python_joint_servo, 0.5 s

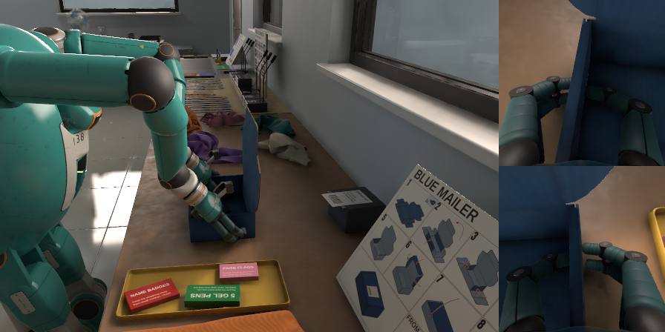R joints 97 33 -128 101 23 -55 -135, 527 -124 19, 67 -1 -74, -1 -100 0, 11, tips 0 -18 128, 12 8 133, -12 12 128. L joints 91 32 -120 101 28 -67 -142, 511 125 14, 67 14 -73, 11 -99 -8, 10, tips 0 13 128, 12 -13 131, -12 -14 131. Torso joints 482. Base. Camera 427 -1025 576, 13 92 -38, 99 -14 0
right.servo_j([1.690, 0.573, -2.238, 1.769, 0.407, -0.957, -2.361])
right.gripper.move(0.011)
right.move_thumb(0.000, -0.018, 0.128)
right.move_index(0.012, 0.008, 0.133)
right.move_middle(-0.012, 0.012, 0.128)
left.servo_j([1.586, 0.559, -2.096, 1.766, 0.492, -1.172, -2.486])
left.gripper.move(0.010)
left.move_thumb(0.000, 0.013, 0.128)
left.move_index(0.012, -0.013, 0.131)
left.move_middle(-0.012, -0.014, 0.131)
torso.move(0.482)
base.move(0.000, 0.000, 0.000)

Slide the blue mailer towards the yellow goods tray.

right.servo_j([1.689, 0.572, -2.238, 1.768, 0.407, -0.957, -2.361])
right.gripper.move(0.047)
right.move_thumb(0.000, -0.032, 0.131)
right.move_index(0.012, 0.032, 0.130)
right.move_middle(-0.012, 0.031, 0.131)
left.servo_j([1.585, 0.561, -2.097, 1.768, 0.485, -1.169, -2.483])
left.gripper.move(0.046)
left.move_thumb(0.000, 0.032, 0.129)
left.move_index(0.012, -0.031, 0.131)
left.move_middle(-0.012, -0.031, 0.131)
